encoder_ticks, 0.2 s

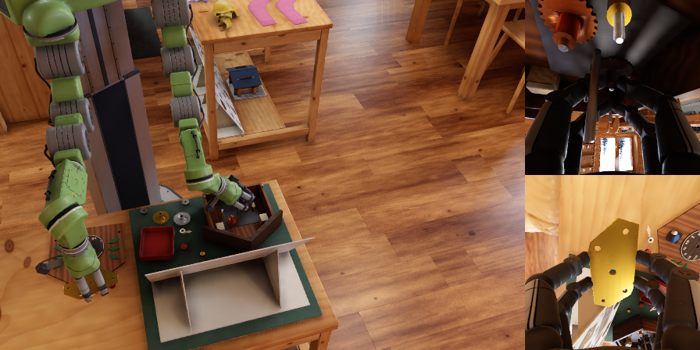R joints 32 38 56 15 126 140 -71, 568 -499 220, 0 0 -100, -97 25 0, 51, tips 19 -33 146, 18 34 146, -18 34 146, -18 -34 146. L joints -34 26 17 55 85 143 137, 547 63 55, 12 63 -77, -98 19 0, 9, tips 19 11 147, 18 -14 147, -18 -6 146, -18 7 146. Torso joints 688. Base. Camera 1287 -717 1277, -45 53 -72, 74 68 3
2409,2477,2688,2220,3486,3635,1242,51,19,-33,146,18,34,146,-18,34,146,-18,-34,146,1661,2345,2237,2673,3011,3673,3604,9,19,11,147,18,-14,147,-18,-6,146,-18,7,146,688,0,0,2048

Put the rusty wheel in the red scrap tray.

2409,2477,2690,2219,3485,3637,1241,36,19,-17,142,18,9,140,-18,9,140,-18,-9,140,1662,2343,2246,2673,3002,3683,3592,0,19,-1,142,18,2,140,-18,7,139,-18,-6,139,688,0,0,2048
